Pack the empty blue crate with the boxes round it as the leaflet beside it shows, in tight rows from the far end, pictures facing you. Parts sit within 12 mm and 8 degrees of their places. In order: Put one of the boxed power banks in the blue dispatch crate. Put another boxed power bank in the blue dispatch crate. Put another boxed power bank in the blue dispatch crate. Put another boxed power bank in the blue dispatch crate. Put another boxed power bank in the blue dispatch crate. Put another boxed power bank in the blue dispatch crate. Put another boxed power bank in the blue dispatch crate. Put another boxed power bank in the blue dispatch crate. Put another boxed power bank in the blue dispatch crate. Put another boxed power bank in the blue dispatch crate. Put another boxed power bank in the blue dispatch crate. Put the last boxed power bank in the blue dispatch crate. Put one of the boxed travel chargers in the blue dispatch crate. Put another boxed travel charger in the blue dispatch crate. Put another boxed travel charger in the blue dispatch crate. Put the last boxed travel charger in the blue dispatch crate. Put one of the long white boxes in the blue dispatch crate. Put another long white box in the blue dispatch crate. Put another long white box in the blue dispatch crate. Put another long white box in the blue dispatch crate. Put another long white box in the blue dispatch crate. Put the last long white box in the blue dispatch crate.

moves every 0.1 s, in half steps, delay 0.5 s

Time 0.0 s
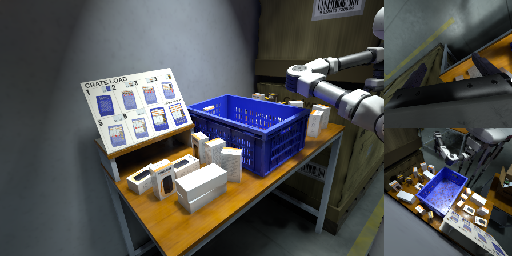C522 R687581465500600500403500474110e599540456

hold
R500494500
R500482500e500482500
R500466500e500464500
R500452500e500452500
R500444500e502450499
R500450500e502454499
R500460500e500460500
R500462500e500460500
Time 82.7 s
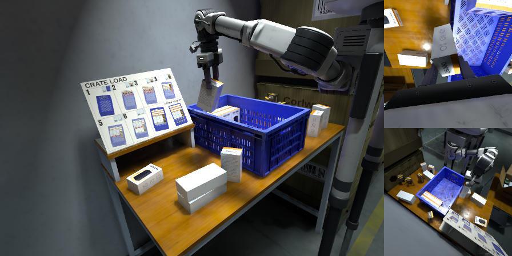C522 R514540452504600505562494578047e564508379

R509538565475588517500
R504564543472588515500
R500584522467586515500
R496602506465582511500
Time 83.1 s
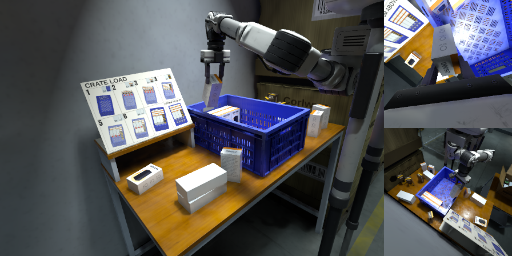C522 R516540466490600499594509532047e557508388

R496614500466574508500
R499624498478546505500
R502626499492518502500
R502614499
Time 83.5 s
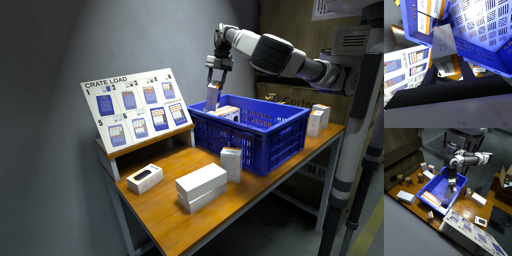C522 R517548480475596492592521467047e550510398

R502592499
R502554499
R502520499
hold
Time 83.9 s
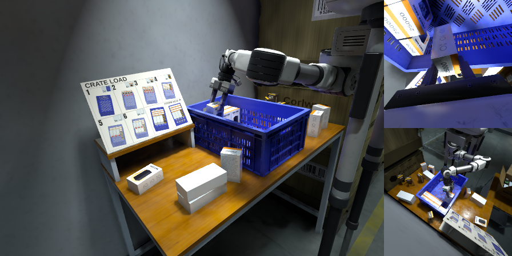C522 R516575480462591486562514423047e547517398

R500498500
hold
hold
R487504505
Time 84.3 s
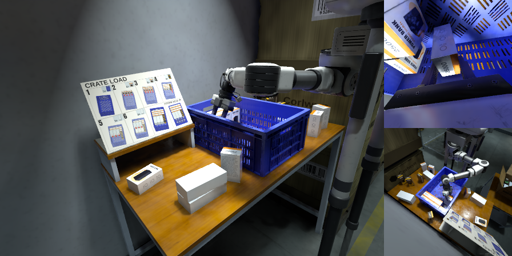C522 R517591480462592486561514422047e545526399

R474512511501500502500
R467512524
R468506534
R466500540
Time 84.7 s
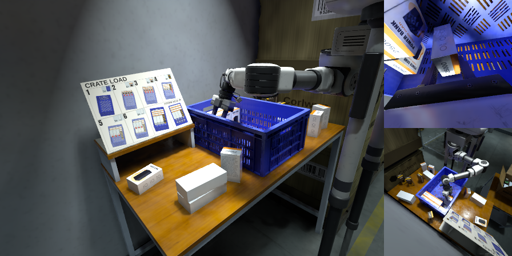C522 R517592480462592486562514423047e545527399

R467500541
R470500538
R477504530500500500510
R486502516500500500505
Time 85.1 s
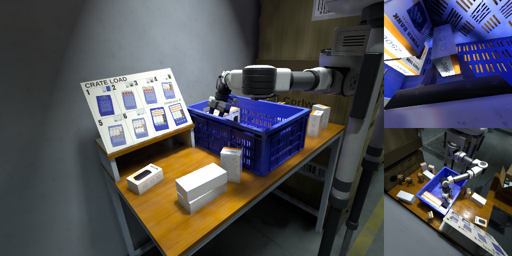C522 R512594483462591487562514423047e544528401

hold
hold
hold
hold
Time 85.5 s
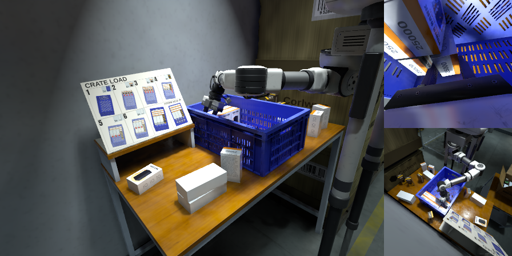C522 R505595492462591486562514423047e540529410

hold
hold
hold
hold
hold
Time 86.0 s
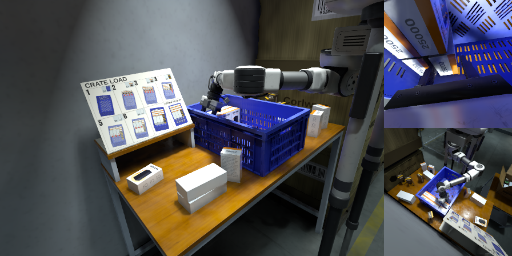C522 R504595493462591486562514423057e539529412

hold
R502502499
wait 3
R511478503
R519452506e503482501
R519428506
R519416502
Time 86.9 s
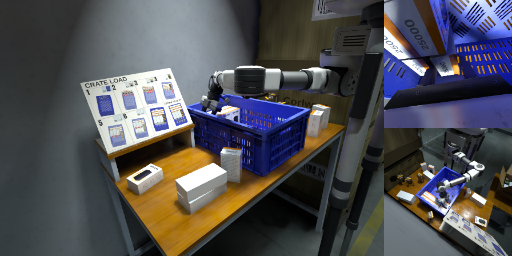C522 R504595493462591486562514423052e539529412

R533404494
R557404484500498500518
R589434472502494499500
R615472466507486496500e518486461
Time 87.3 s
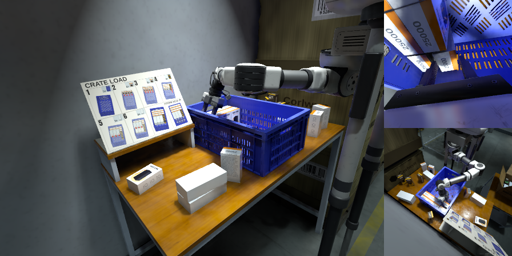C522 R506589494462591487562514423052e540527412

R623496464520460490500e514508461
R618502471530432485500e513510460
R608504483534414478500e520482469
R603506495530410476500e519476477
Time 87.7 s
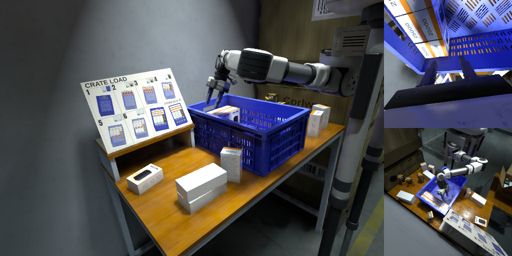C522 R515570492462591487562515423052e542517410

R603504508528408475500e509490491
R608504521523410475500e492512506
R617502535515426477500e483502533
R626502541509448482500
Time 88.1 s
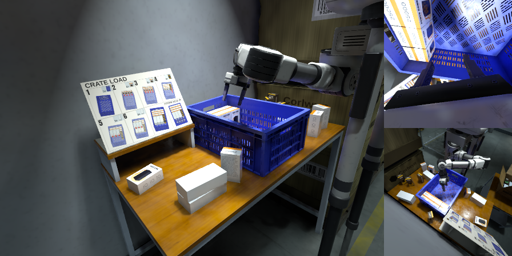C522 R540568485472596491585520451070e546516402

R633502544503472489500
R633502544e475474605
R633502544501498497500e466502632
R634502546e475502650
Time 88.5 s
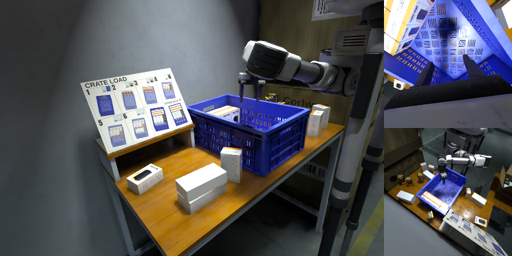C522 R558569487490599497599510507070e548514400

R634500546e488504666
R634500546502500499500e506502674
R634500546e523510681
R631500545e547502676
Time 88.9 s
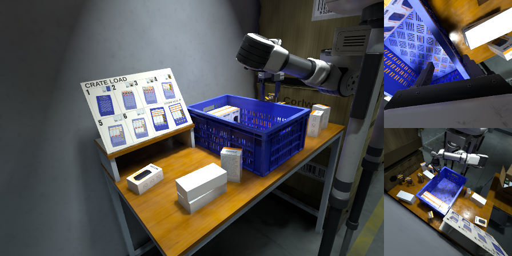C522 R588569497499600499595501531070e544508416

R631500545e563510672
R633500544e582500656
R633502544e596514649
R627506543e602518630
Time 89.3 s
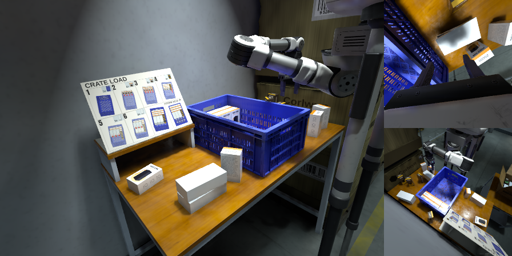C522 R612569505499600500595501531070e542509449

R614534538e596518604
R592564531e580522578
R552580518
R518578509
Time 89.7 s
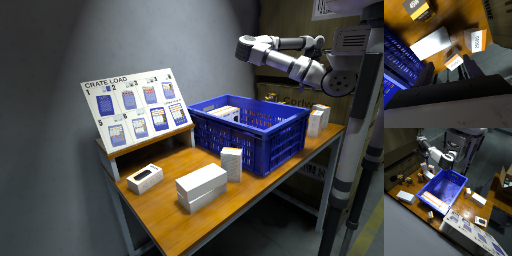C522 R643569515499600500595501531070e555509485

R499554503
R498524501
R498506501
hold
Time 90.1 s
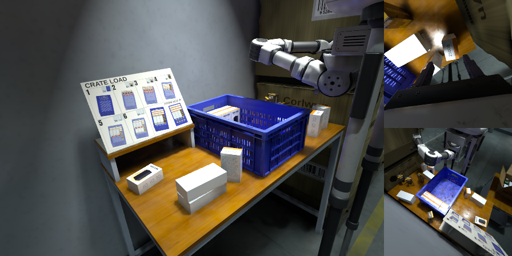C522 R665578522499600500595501531070e575513507

hold
hold
R501524497500502500500
R501546497
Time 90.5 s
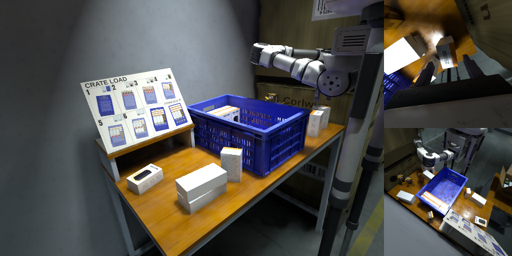C522 R666587522499600500595500531070e577518511

R501556497
R500550500500500500472
R500532500
R500514500
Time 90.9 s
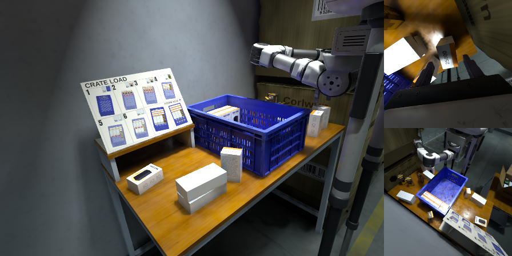C522 R666587522500600501595500531070e577518511

R500504500
hold
hold
hold
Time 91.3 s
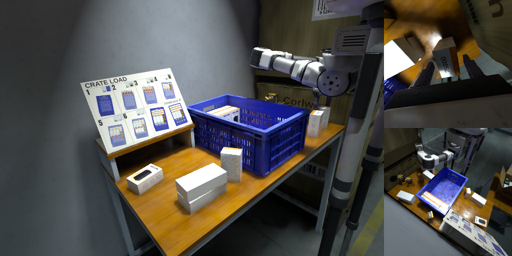C522 R666598522499600500595501530070e578522512

R500500500500500500494
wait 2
R498474501
R496442500
R486406498
R478382496e474452466
R471366497e471452461
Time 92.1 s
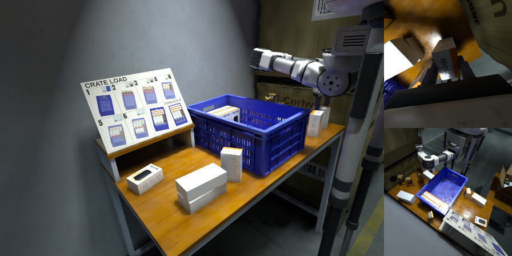C522 R666599522499600501595500530047e578523513

R470362498
R470362498
R467362497
R453370497501510502500
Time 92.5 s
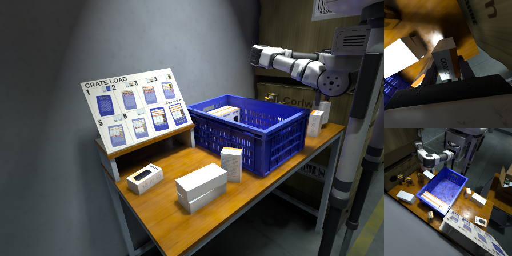C522 R665589522499600500595500530047e576518510

R432384494502522504500e464486456
R402422492504532503500
R374460490504540503500e421532424
R359486489502544504500e415524395
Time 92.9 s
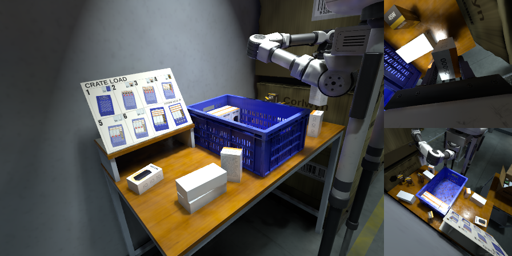C522 R659561521500600500595500530047e571507502

R357494488503548505500e426504372
R359498487502550508500e435502365
R357498488502552508500e450498359
R358500490501552506500e462504364
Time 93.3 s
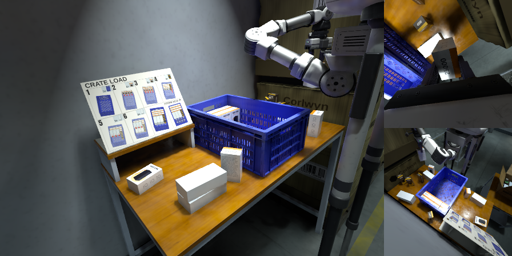C522 R648539520498600501598501521047e563504492

R358500490502552508500e478496365
R359498487502550508500e491496377
R359498487502548508500e495506393
R359506489501546506500e500510408
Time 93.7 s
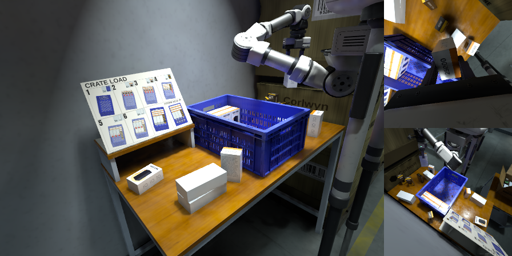C522 R616536518496600505599505484047e547507468

R367520490499542507500e498522427
R400560493499534507500e499522437
R437602496501526506500e496534453
R472630498e490550467
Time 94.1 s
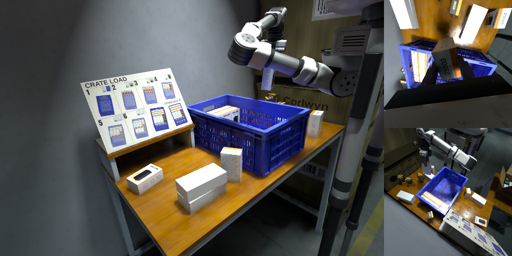C522 R586537515493599508586510449047e541507440

R491638500
R501640502
R503636501
R504618500
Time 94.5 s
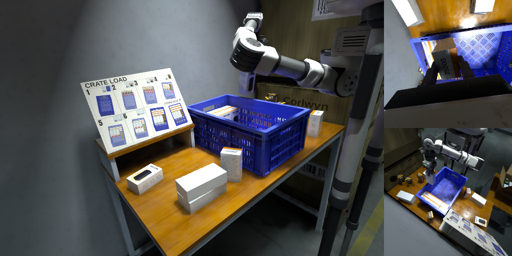C522 R562540513492599510569513428047e541511424

R502594499
R502556499
R502522499
hold
